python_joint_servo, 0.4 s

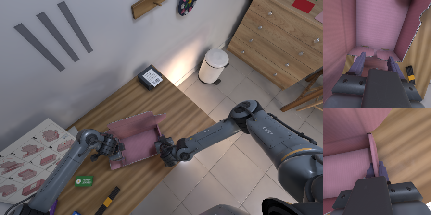R joints 43 25 -116 93 7 -69 111, 359 -79 37, 57 -3 -82, -7 -100 -1, 13. L joints 32 30 -62 89 -79 -46 37, 368 155 83, -2 0 -100, -100 7 2, 65. Torso joints 581. Base. Camera 212 -21 928, 34 -14 -93, -38 -93 0
right.servo_j([0.751, 0.438, -2.026, 1.625, 0.115, -1.197, 1.933])
right.gripper.move(0.013)
left.servo_j([0.550, 0.528, -1.077, 1.545, -1.377, -0.810, 0.643])
left.gripper.move(0.065)
torso.move(0.581)
base.move(0.000, 0.000, 0.000)

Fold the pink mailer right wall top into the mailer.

right.servo_j([0.730, 0.404, -2.034, 1.549, 0.127, -1.171, 1.937])
right.gripper.move(0.010)
left.servo_j([0.542, 0.532, -1.081, 1.545, -1.365, -0.810, 0.634])
left.gripper.move(0.066)
torso.move(0.579)
